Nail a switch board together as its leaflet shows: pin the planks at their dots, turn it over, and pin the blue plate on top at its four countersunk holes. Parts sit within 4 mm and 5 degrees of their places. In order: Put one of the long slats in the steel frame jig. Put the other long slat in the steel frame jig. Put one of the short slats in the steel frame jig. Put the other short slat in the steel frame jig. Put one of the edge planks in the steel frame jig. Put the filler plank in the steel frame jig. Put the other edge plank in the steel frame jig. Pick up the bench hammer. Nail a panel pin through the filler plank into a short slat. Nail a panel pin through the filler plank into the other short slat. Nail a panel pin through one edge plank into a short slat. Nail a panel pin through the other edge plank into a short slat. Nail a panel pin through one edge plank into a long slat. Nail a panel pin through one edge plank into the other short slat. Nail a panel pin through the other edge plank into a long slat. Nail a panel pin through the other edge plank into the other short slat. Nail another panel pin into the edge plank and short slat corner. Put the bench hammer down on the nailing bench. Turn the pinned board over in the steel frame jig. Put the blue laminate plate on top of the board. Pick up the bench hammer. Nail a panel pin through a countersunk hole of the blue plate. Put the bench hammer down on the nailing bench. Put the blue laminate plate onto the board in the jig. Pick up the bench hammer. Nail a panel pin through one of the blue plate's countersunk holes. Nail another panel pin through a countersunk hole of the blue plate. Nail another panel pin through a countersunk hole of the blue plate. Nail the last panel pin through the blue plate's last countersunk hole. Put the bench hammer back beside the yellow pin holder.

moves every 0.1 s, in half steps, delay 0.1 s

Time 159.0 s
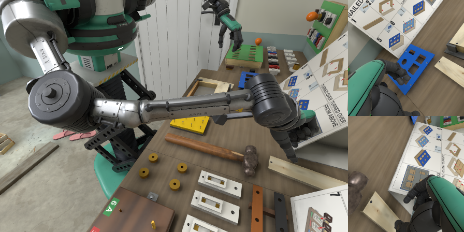C539 R567580314548582470554499584021t514522624i515573625m506543574r490540566l479539560e451544313 L562563458500600500430500572059t515490624i524416626m507417625r490460566l479461559e487507536

R500498500
hold
hold
R500498500e500506496 L500498500e500504500
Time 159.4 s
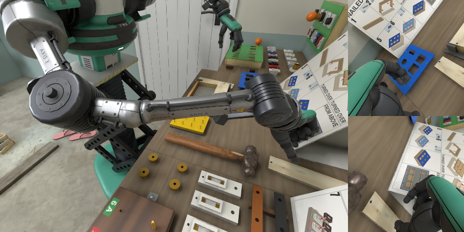C539 R568580314548583470554499584021t514522624i515573625m506544574r490540566l479539560e451544313 L562563458500600500430500572059t515490624i524416626m507417625r490460566l479461559e487507536

Re499510493 Le497510501
Re500516491 Le497518501
Re500518489 L500494500e497522501
R498496499e502526486 Le498526499
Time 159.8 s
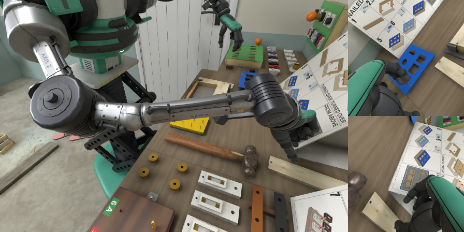C539 R568580314548583470554499584021t514522624i515573625m506544574r490540566l479539560e451545312 L562563458500600500430500572059t515490624i524416626m507417625r490460566l479461559e487509536

Re503530484 Le498530499
Re504532482 Le498534499
Re506534481 Le498538499
Re508538482 Le501542498
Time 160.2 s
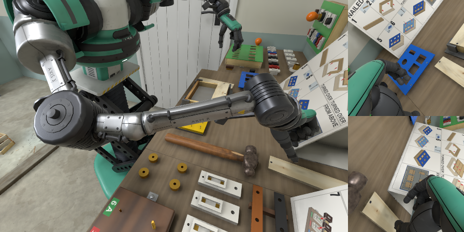C539 R567579314548582470554499584021t514522624i515573625m506544574r490540566l479539560e452551309 L562563458500600500430500572059t515490624i524416626m507417625r490460566l479461559e486515536

Re510538482 Le501544498
Re510536482 Le503544497
Re512536483 Le503544497
Re512536483 Le504544495
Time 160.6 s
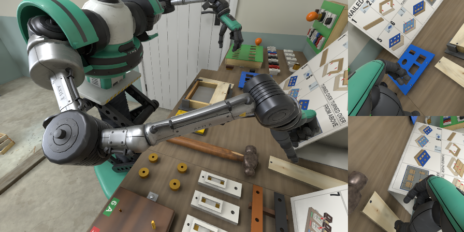C539 R567579314548582470554499584021t514522624i515573625m506544574r490540566l479539560e453559306 L562563458500600500430500572059t515490624i524416626m507417625r490460566l479461559e487523535

Re514536484 Le507546494
R501500498e515538485 L498498499e509548495
Re517538486 L498500499e511550494
Re515534485 Le511546494
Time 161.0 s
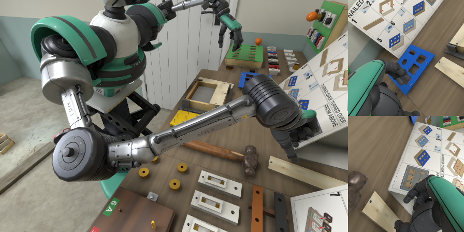C539 R567580314548582470554499584021t514522624i515573625m506544574r490540566l479539560e456566302 L562563458500600500430500572059t515490624i524416626m507417625r490460566l479461559e488532535

R500500500e514528489 Le511538494
Re510522491 Le511530496
R500500500e509518495 L500500500e508522497
Re506514496 L500502500e506516496
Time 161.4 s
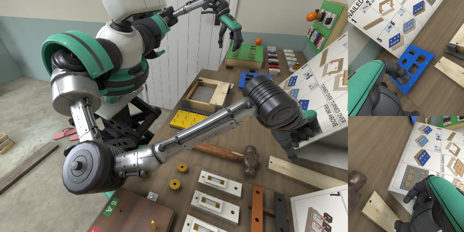C539 R568579314548582470554499584021t514522624i515573625m506544574r490540566l479539560e458573300 L562563458500600500430500572059t515490624i524416626m507417625r490460566l479461559e490541533

Le503508499
hold
hold
hold
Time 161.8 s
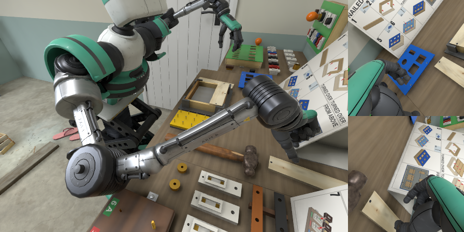C539 R568579314548582470554499584021t514522624i515573625m506544574r490540566l479539560e459574299 L562563458500600500430500572059t515490624i524416626m507417625r490460566l479461559e491543533

hold
hold
R510508493505500509500t501496500i500503500
R522516485511498516500t501491500i500508500
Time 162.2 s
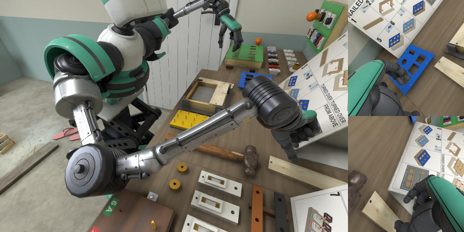C539 R568580314548583470553499584021t515522624i515573625m506544574r490540566l479539560e459574299 L562563458500600500430500572059t515490624i524416626m507417625r490460566l479461559e491543533

R534524478516498524500t500490500i500510500
R538528473518496530500i500507500
R537526475519496530500
R534524478517498525500
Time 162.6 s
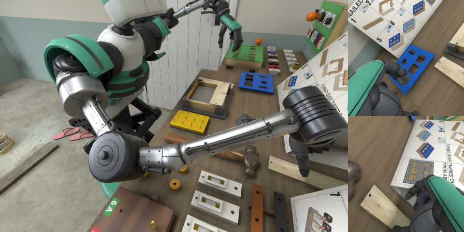C539 R574585310533593482552499586036t515512625i515582625m506544574r490540566l479539560e470570304 L562563458500600500430500572059t515490624i524416626m507417625r490460566l479461559e491543533

R528518482514498519500
R519512486509500515500
R510506493505500509500
hold
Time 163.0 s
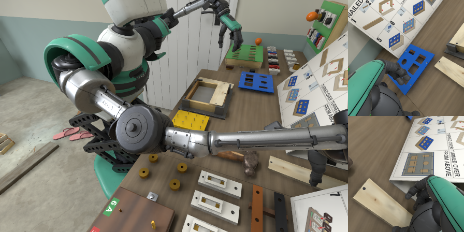C539 R578589307520598491551497586037t515511624i515583625m506544574r490540566l479539560e482561313 L562563458500600500430500572059t515490624i524416626m507417625r490460566l479461559e491543533

hold
hold
hold
R498514499497500497500
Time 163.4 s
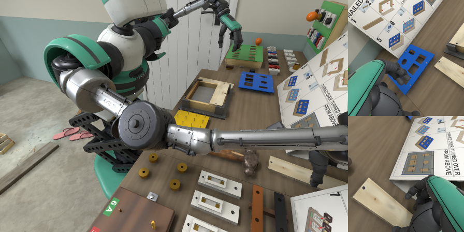C539 R578589307520598492550497586037t515511624i515583625m506544574r490540566l479539560e483560315 L562563458500600500430500572059t515490624i524416626m507417625r490460566l479461559e491543533

R497528501
R497534501497500497500
R500526500
R500516500
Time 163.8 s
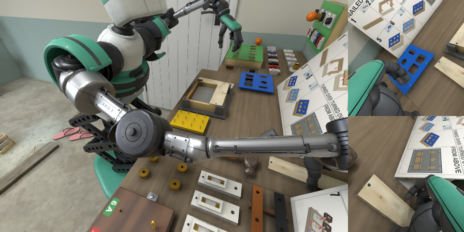C539 R578594307522597490551498586037t515511624i515583625m506544574r490540566l479539560e481564313 L562563458500600500430500572059t515490624i524416626m507417625r490460566l479461559e491543533

hold
Rt501500500
hold
Rt502500500
Rt501507500i500494500
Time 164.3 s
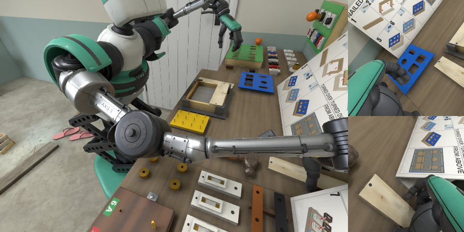C539 R578594307522597489551498586037t514511624i515583625m506544574r490540566l479539560e481564313 L562563458500600500430500572059t515490624i524416626m507417625r490460566l479461559e491542533

Rt501511500i500490500
Rt501505500i500496500m500500499r500500499l500500499
Rt502507500i501495500m500500497r500500497l500500497
Rt502507499i501495499
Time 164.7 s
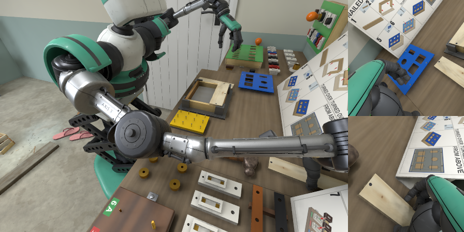C539 R578594307522597489551498586031t513514624i515577625m506544574r490540566l479539559e481564313 L562563458500600500430500572059t515490624i524416626m507417625r490460566l479461559e491543533

Rm500500497r500500497l501500497
Rt502507500m500500497r500500497l501500498
Rt502507500m500500497l500501498
Ri500497500m500500497r500501498
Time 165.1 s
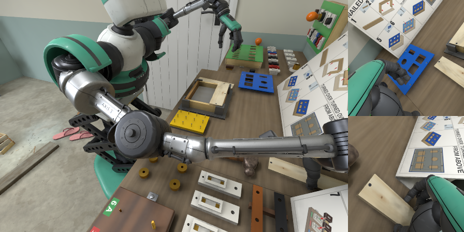C539 R578594307522597489551498586028t513516624i515575625m506544570r490540562l479539556e481564313 L562563458500600500430500572059t515490624i524416626m507417625r490460566l479461559e491543533

R500506500i500496500m500500497l500501499
R500498500t502507500r500501498l500501499
R500490500
R497480501t502508499i501495499r499501499
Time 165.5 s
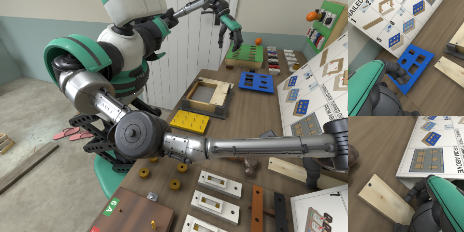C539 R578594307522597489551498586027t514517624i515575625m506544566r490541560l479541554e481564313 L562563458500600500430500572059t515490624i524416626m507417625r490460566l479461559e491543533

R492472503
R489472504t500505499i500495499
R491476505t500503500
Rt499497501i499503501m500500508r500499507l500498506
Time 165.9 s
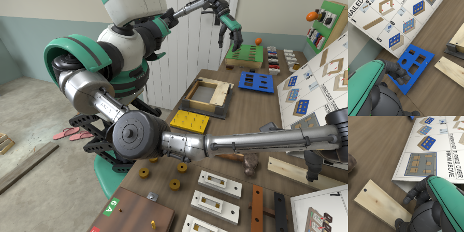C539 R577589308522597490551498586017t515524623i516569624m506544566r490541559l478541554e480563312 L562563458500600500430500572059t515490624i524416626m507417625r490460566l479461559e491543533

R497494501t500496501m500499507l501498506
Rm500500503
Rm500500502
hold
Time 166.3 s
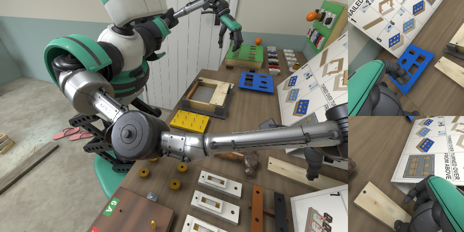C539 R576587308522597490550498586021t515521624i515573625m506543573r490540566l479539560e480563311 L562563458500600500430500572059t515490624i524416626m507417625r490460566l479461559e491543533

Rt500501500
R495502502t500505500i500495500
R489504504501500503500
R485508504503500503500t500505500
R485508504505498504500t500501500i500499500
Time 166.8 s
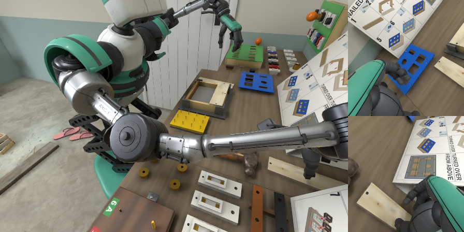C539 R575588309521597490550498586015t515525624i515569625m506543574r490540566l479539560e479564311 L562563458500600500430500572059t515490624i524416626m507417625r490460566l479461559e491543533

R485512504505498504500t500505499i501495499m500501499r500500498l500500498
R487514505t500502500i500498500m500501500r501500500l500500499
R492514503501500503500t500502500i500498500r501500500
R496512500t500504499i500496499m500500498r500500498l500501498
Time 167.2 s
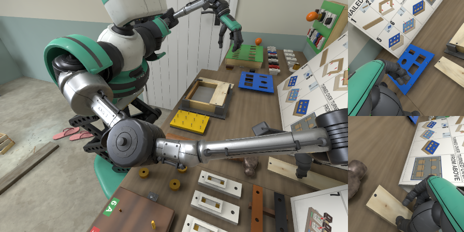C539 R572591310519598492550497587011t515529624i515566625m507544573r490540565l479539559e477566310 L562563458500600500430500572059t515490624i524416626m507417625r490460566l479461559e491543533

R494510504t500501500i500499500m500500501r499500500l500500501
R490506509t500504499i500496499m500500499r499500499l500500499
R486502511m500500497r500501498l500500498
R484502512t501497501i499501501m500500501r500500501l500500501
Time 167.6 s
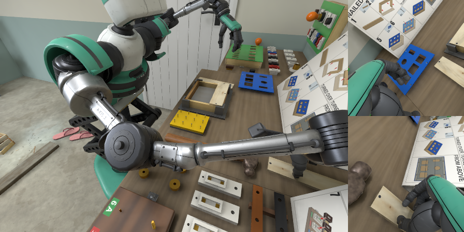C539 R571592310519598492550497587007t514532623i516563624m507544573r490540565l479539558e476568309 L562563458500600500430500572059t515490624i524416626m507417625r490460566l479461559e491543533

R484502512t501495501
R484502511t502494502m500500502r500500502l500500502
R487492510i500502500m500500501r500500501
R489474506501500503500t502497501
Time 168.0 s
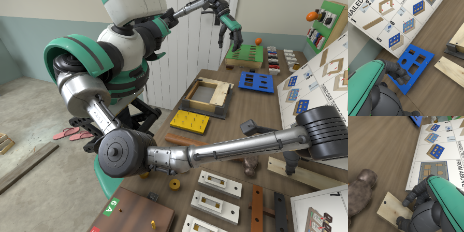C539 R568592313519598492550497587011t514528624i515565626m507543574r490540566l478539559e473571307 L562563458500600500430500572059t515490624i524416626m507417625r490460566l479461559e491543533

R478456510504500506500
R460448517506500511500t500501499
R452456520505500513500t500502499
R460466517503500512500
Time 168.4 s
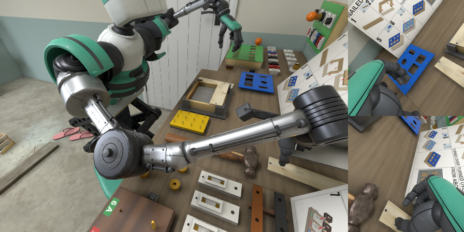C539 R562584316514599495550498587012t516527625i515566625m507543574r490540566l478539559e472569306 L562563458500600500430500572059t515490624i524416626m507417625r490460566l479461559e491543533

R475480511
hold
R497498501
hold
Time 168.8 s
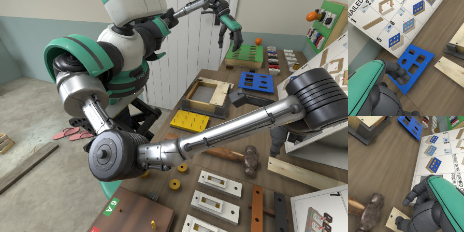C539 R558580318510599496550499587011t516528624i515566625m507543574r490540566l478539559e470569304 L562563458500600500430500572059t515490624i524416626m507417625r490460566l479461559e491543533

hold
Rt499500500
Rt499495501i500507501m499501503
Rt499484502i501514502m498506524
Rt500471501i504526502m497528544
Rt501468498i505528499m501549543
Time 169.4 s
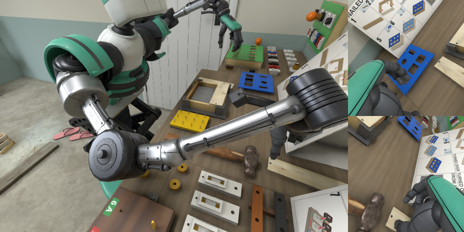C539 R558580318509599496550499587027t515518626i517577627m504545590r490540566l478539559e470569304 L562563458500600500430500572059t515490624i524416626m507417625r490460566l479461559e491543533

Rt501476497i504518498m502555526
Ri504508498m501536507
Ri503508498m501517500
Rt500498499
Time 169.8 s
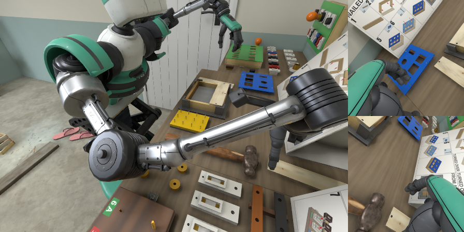C539 R558580318509599496550499587096t515489623i522600626m506603626r490540566l478539559e470569304 L562563458500600500430500572059t515490624i524416626m507417625r490460566l479461559e491543533

hold
Rm500501500
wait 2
Rt500500501
hold
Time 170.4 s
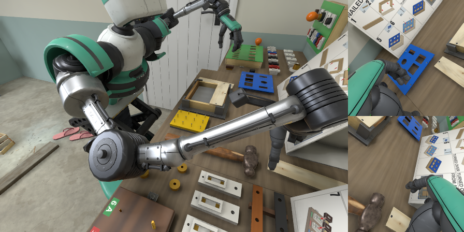C539 R558580318509599496550499587096t516488623i523606624m507606625r490540566l478539559e470569304 L562563458500600500430500572059t515490624i524416626m507417625r490460566l479461559e491543533

hold
hold
Rt500508501i500497501m500496500
Rt500513501i500491501m500490500
Rt499515501i500489501m500487500
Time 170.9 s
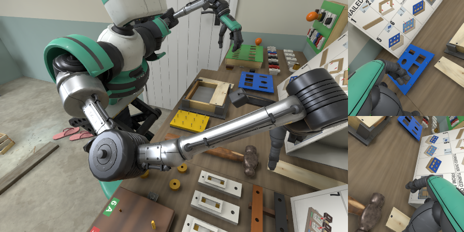C539 R558580318509599496550499587096t516490624i523605624m507605625r490540566l478539559e470569304 L562563458500600500430500572059t515490624i524416626m507417625r490460566l479461559e491543533

Rt499513500i500488500m500487500
Rt500506500i500489500m500488500
Rt500507500i500489500m500495500
Ri500496500m500495500
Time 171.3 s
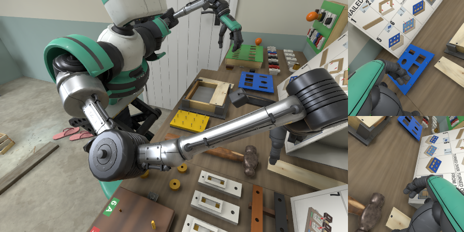C539 R558580318509599496550499587068t515507624i523590626m507589625r490540566l478539559e470569304 L562563458500600500430500572059t515490624i524416626m507417625r490460566l479461559e491543533

Rt500501500i500501500m500499500
Rt500508500i500498500m500495500r500500499l501500500
Rt500501500m500498500r500500501
Rt500507500m500496500r500500499
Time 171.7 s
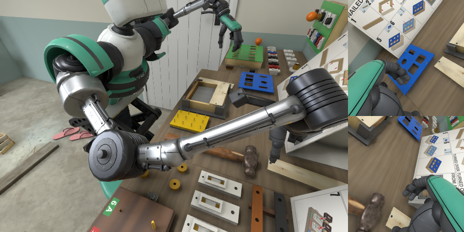C539 R558580318509599496550499587056t515513624i523584626m506584625r490540566l479539559e470569304 L562563458500600500430500572059t515490624i524416626m507417625r490460566l479461559e491543533

Rt500497500m500499500r500500501
Rm499500500
Rm500501500
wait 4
R503502497501500503500
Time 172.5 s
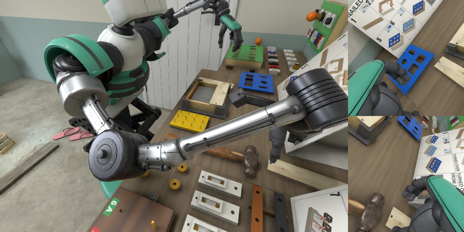C539 R558580318509599496550499587056t515511624i523583626m506583625r490540567l479539559e470569304 L562563458500600500430500572059t515490624i524416626m507417625r490460566l479461559e491543533

R520508489502500505500
R540516478504500506500
R555524469505500509500
R558526467505500509500
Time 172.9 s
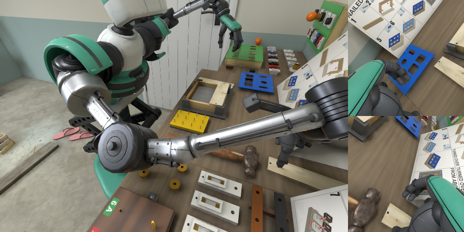C539 R563583315506600498550499587056t515511624i523583626m506583625r490540567l479539559e474566307 L562563458500600500430500572059t515490624i524416626m507417625r490460566l479461559e491543533

R549522473503500508500
R535514480502500505500
R518506488
R507500494
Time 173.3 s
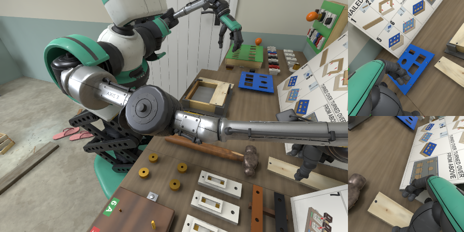C539 R571587310500600502550498587056t515511624i523583626m506583625r490540567l479539559e487554319 L562563458500600500430500572059t515490624i524416626m507417625r490460566l479461559e491543533

hold
hold
hold
R500516500
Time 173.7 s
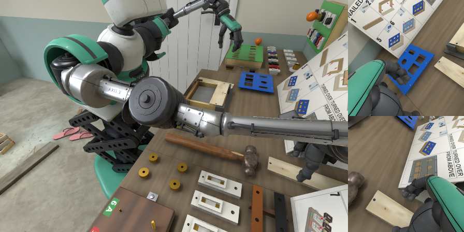C539 R572587310500600501550499587056t515511624i523583626m506583625r490540567l479539559e489550321 L562563458500600500430500572059t515490624i524416626m507417625r490460566l479461559e491543533

R501532503500502500500
R502538501
R502530501
R499518502
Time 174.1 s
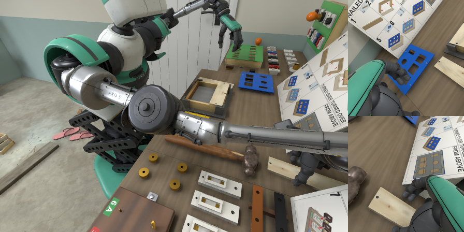C539 R572593310500600501551499586056t515511624i523583626m506583625r490540567l479539559e488554320 L562563458500600500430500572059t515490624i524416626m507417625r490460566l479461559e491543533

hold
hold
R500502500i501500500
hold
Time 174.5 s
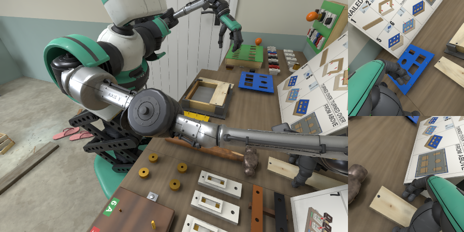C539 R572594310501600501551499586057t514511624i523582626m506582625r490540567l479539559e488556320 L562563458500600500430500572059t515490624i524416626m507417625r490460566l479461559e491543533

Ri501501500
Rt501506500i500495500m500495500
Rt501511500i500490500m500490500
Rt501505500i499498500m500498500r500500499
Rt501507499i499498499m500498499r500500497l500500498
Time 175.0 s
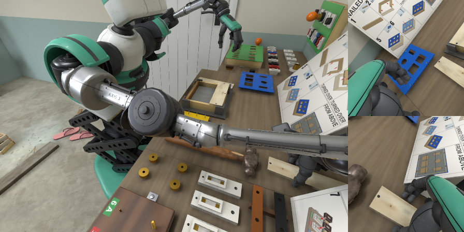C539 R572594310500600501551499586049t515513625i524578626m506578625r490540567l479539559e488556320 L562563458500600500430500572059t515490624i524416626m507417625r490460566l479461559e491543533

Rt500507499i500498499m500498499
Rm500497500r500500497l500500497
Ri500498500r500500497
Rr500500497l501501498
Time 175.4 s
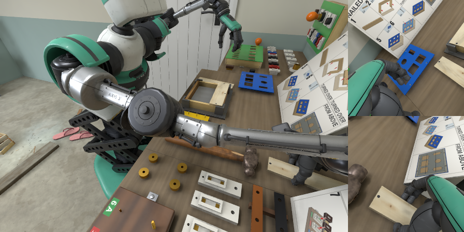C539 R572594310500600501551499586044t515517624i524576625m506576625r490540564l479539557e488556320 L562563458500600500430500572059t515490624i524416626m507417625r490460566l479461559e491543533

Rm500498500r500500497l500501498
Ri500498500r500501498
R493502506t501506500l500501499
R484502512
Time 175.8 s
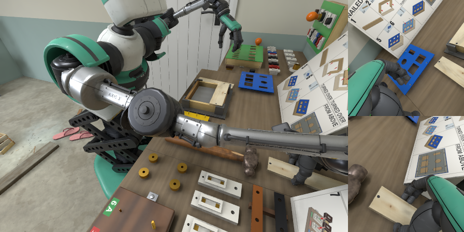C539 R572594310500600501551499586044t515517624i523576625m507576625r490540560l478540554e488556320 L562563458500600500430500572059t515490624i524416626m507417625r490460566l479461559e491543533

R477502514
R477502514
R484502511
hold
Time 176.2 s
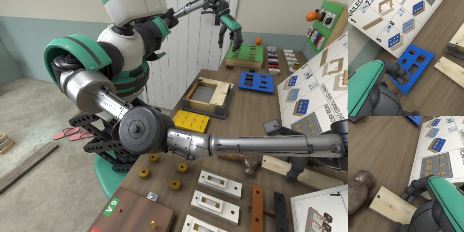C539 R568594312501600501551499586043t515518624i524576625m507576625r490541560l479541554e482563314 L562563458500600500430500572059t515490624i524416626m507417625r490460566l479461559e491543533

Ri500497500m500497499r500501499
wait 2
Rt501503500i500499500m500499500
Rt500501500i500501500m500500501r500499500
Rt500499500m500501500
Rt500498500i500502500m500502500
Rt500497500i500503500m500503500
Rt500496500i500503500m500503500
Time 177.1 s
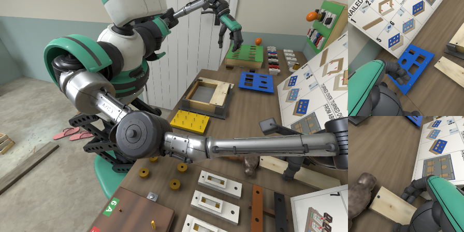C539 R568594313500600501551499586045t514517625i524577625m507577625r490541559l479541554e481565313 L562563458500600500430500572059t515490624i524416626m507417625r490460566l479461559e491543533

Rt500495500i500503500m500504500
Rt500495500m500504500
hold
Rt500497500m500502500
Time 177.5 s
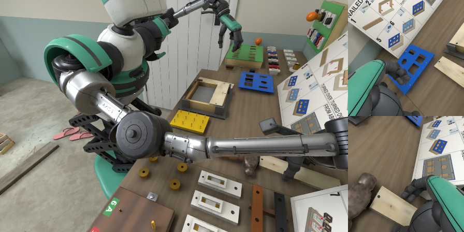C539 R568594313500600501551499586052t514513624i524580625m507581625r490541559l479541554e481565313 L562563458500600500430500572059t515490624i524416626m507417625r490460566l479461559e491543533

hold
Rt501498500
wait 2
R503500497
R510496493m500500501
R516496489500498500500t500501500m500499500r500499507l500498506
